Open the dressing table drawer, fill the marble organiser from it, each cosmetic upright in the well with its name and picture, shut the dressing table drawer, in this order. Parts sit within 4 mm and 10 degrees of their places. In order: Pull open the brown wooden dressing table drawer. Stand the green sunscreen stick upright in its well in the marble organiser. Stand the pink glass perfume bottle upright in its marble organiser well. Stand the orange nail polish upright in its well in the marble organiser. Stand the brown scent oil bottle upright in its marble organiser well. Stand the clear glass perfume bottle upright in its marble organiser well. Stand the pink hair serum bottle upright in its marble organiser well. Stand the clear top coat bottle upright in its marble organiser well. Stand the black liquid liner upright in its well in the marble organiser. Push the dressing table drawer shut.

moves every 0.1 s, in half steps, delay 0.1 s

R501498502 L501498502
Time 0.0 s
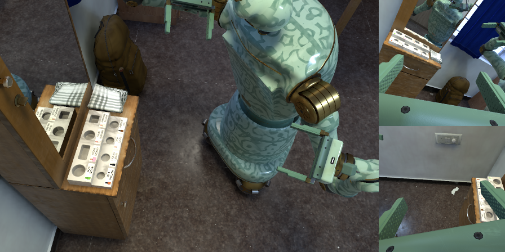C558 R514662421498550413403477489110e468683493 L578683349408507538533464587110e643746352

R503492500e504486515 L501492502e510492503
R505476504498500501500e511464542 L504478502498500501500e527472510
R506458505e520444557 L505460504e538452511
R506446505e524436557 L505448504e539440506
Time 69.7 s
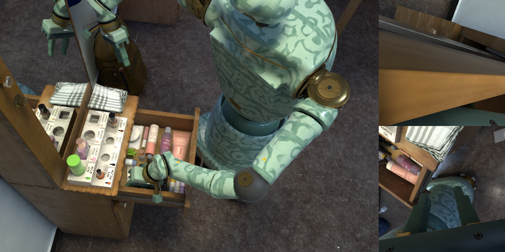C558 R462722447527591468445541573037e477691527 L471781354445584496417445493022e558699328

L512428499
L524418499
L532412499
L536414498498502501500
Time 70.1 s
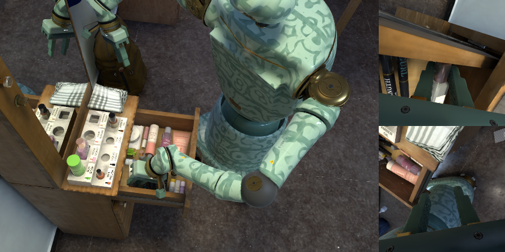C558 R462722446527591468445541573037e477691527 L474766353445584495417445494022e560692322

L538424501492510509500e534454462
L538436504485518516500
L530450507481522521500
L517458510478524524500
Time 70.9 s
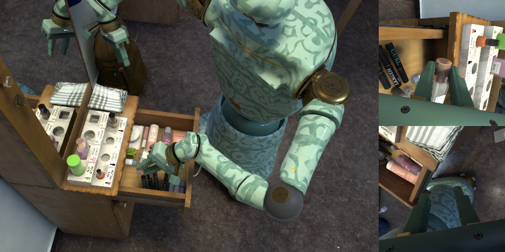C558 R462722447527591468445541573037e477691527 L481744356426567494435430528022e572683312

L461460521478524524500
L459460523478524521500
L459458523478524521500
L459458523478524524500
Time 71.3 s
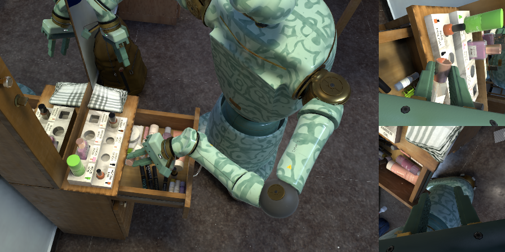C558 R462722446527591468445541573037e477691527 L473736361416554499453427550022e569683313

L459460523478524524500
L461460524479524523500
L461458524479524523500
L462458526479526523500
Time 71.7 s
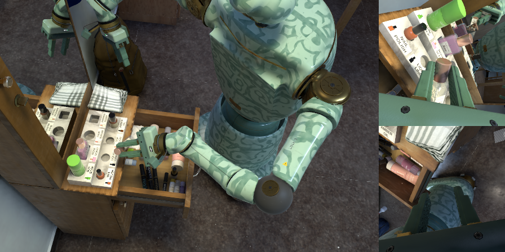C558 R462722447527591468445541573037e477691527 L464727365408539507475430567022e566682315

L462460526478524521500
L461460524477524522500
L462460526478524524500
L463460525479524523500
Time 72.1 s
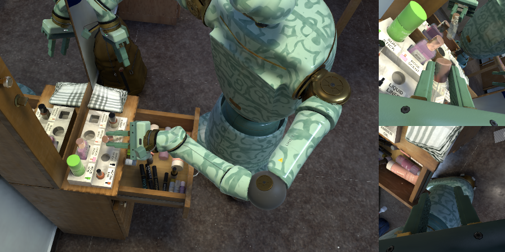C558 R462722447527591468445541573037e477691527 L456719371405526518499440580022e562681317

L465462526479524523500
L467466529478524521500
L471474534478524521500
L473478537478524524500
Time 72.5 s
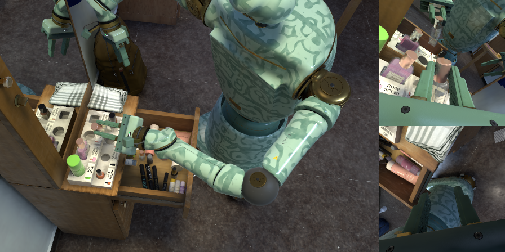C558 R462722447527591468445541573037e477691527 L448712377406515532522454586022e559683320

L478486544478524524500
L480494547479524523500
L485502554479524523500
L488508554478522521500
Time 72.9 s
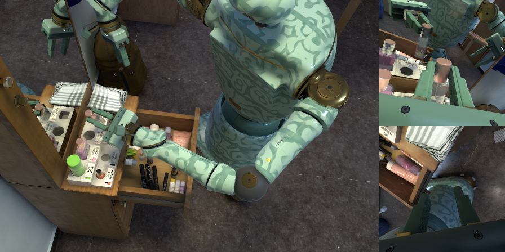C558 R462722447527591468445541573037e477691527 L443710386412506547544473586022e556694326

L490512554477522522500
L493514555478522521500
L496524545485518516500
L499528533490514513500
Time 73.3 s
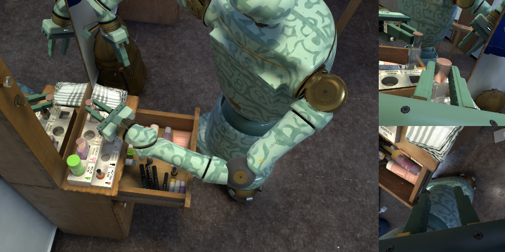C558 R462722447527591468445541573037e477691527 L441713397420501560560494580022e555713342

L500520517
L500506507498502504500
hold
hold
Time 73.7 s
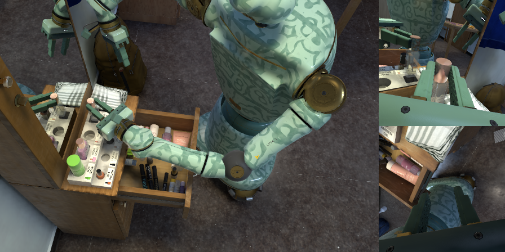C558 R462722446527591468445541573037e477691527 L441716400422499563563500578022e554717349

hold
L493500498500502500500
L488502497501502502500
L490502497
L497504500
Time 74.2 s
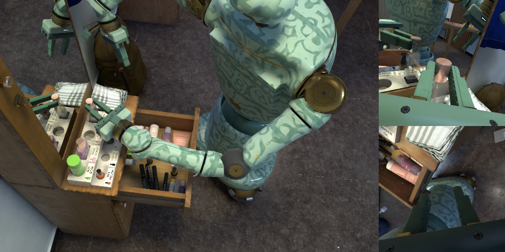C558 R462722447527591468445541573037e477691527 L439716400423499564564500577022e553717351

L502502499
L503504500
L501508502
L501510502
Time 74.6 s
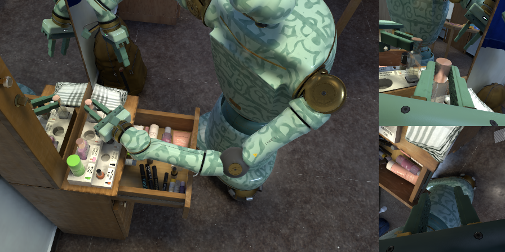C558 R462722447527591468445541573037e477691527 L439717400423498564564500577022e553717352

hold
hold
hold
L500510500
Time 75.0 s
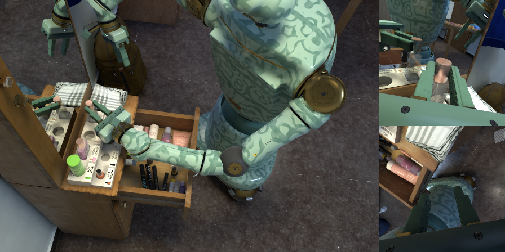C558 R462722447527591468445541573037e477691527 L439719400423498564564500577022e553718352

L501520502
L501522502
L501516502
L502510499
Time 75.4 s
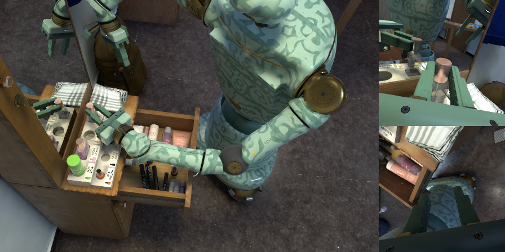C558 R462722447527591468445541573037e477691527 L439723400423498564564500577022e553719354

L503504500500502500515
hold
hold
L500500500
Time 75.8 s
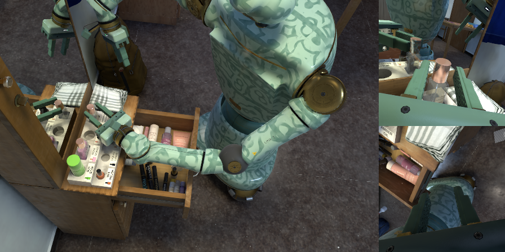C558 R462722447527591468445541573037e477691527 L439724400424498564564500576037e553720355

hold
L500498500
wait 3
L511494492
L522488483
